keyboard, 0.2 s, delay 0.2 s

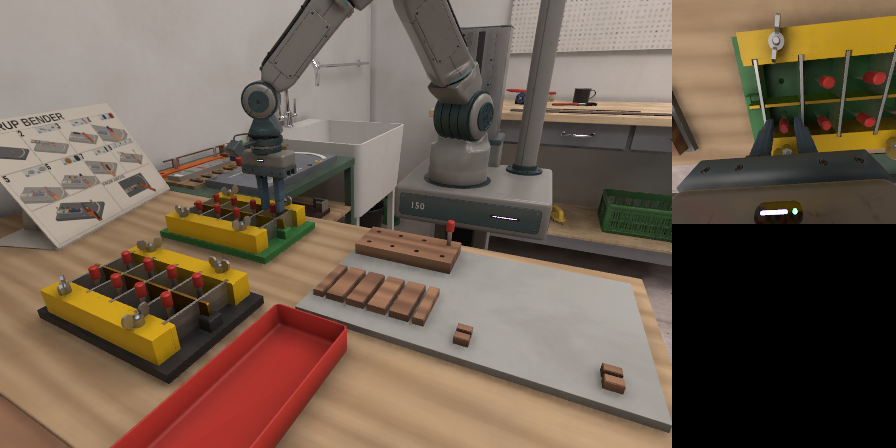R -148 297 791, 0 100 0, -88 0 47, 28. Base. Camera 371, -1 40 92, 100 3 0

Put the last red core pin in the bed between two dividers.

> r11
